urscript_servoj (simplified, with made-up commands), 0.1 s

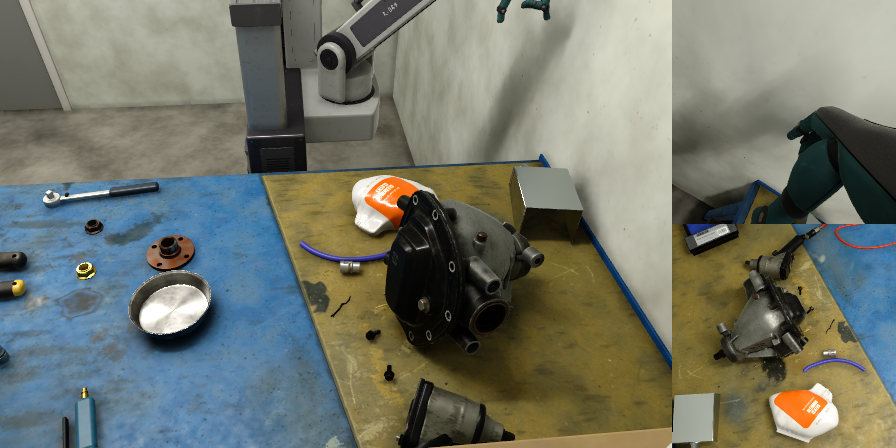R joints 37 135 7 21 -103 -25, 434 -191 1242, 0 1 -100, 100 -2 0, 60, tips 15 -6 122, 15 100 120, 6 37 87, -9 32 79, -18 32 71. Torso joints 598. Camera -97 -1334 1703, 6 73 -69, 100 -8 0
servoj([0.6435, 2.3573, 0.007, 0.3745, -1.8019, -0.4294])
rq_move(92)
set_thumb([0.015, -0.006, 0.122])
set_index([0.015, 0.100, 0.120])
set_middle([0.006, 0.037, 0.087])
set_ring([-0.009, 0.032, 0.079])
set_little([-0.018, 0.032, 0.071])
set_torso([0.598])

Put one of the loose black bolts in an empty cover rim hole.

servoj([0.7609, 2.3513, 0.007, 0.4235, -1.8317, -0.4571])
rq_move(130)
set_thumb([0.015, 0.005, 0.122])
set_index([0.015, 0.090, 0.123])
set_middle([0.007, 0.036, 0.086])
set_ring([-0.009, 0.032, 0.078])
